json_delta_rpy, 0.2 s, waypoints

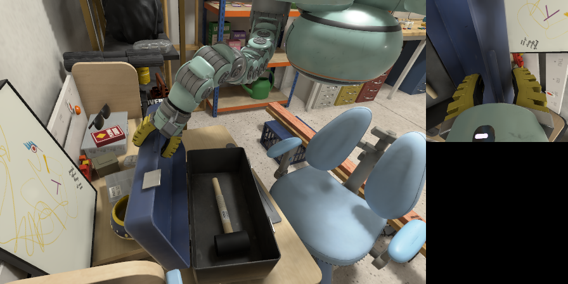R 333 567 299, 42 36 -84, 72 44 54, 48. Camera 41 879 649, 31 -71 -63, -90 -44 6

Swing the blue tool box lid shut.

{"arm": {"position": {"x": -4.9, "y": -2.0, "z": -7.0}, "rotation": {"roll": -1.1, "pitch": 1.4, "yaw": 0.4}, "grip": 0.66}}
